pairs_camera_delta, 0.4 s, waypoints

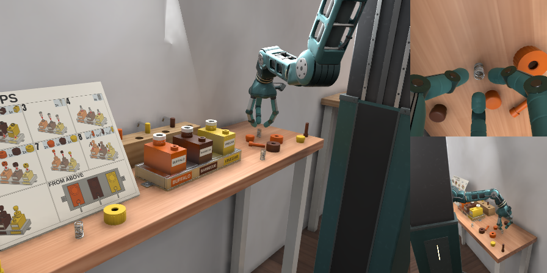R 193 -51 1331, -4 95 30, 6 30 -95, 28, tips 0 -23 152, 19 11 153, -20 11 152. Base. Camera 397, 4 -95 -30

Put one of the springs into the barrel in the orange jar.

position x=-1 y=+25 z=+7 grip=+1 index index_x=+1 index_y=+0 index_z=+0 middle middle_x=+0 middle_y=+0 middle_z=+0 | base forward=+0 left=+0 turn_left=+0.0
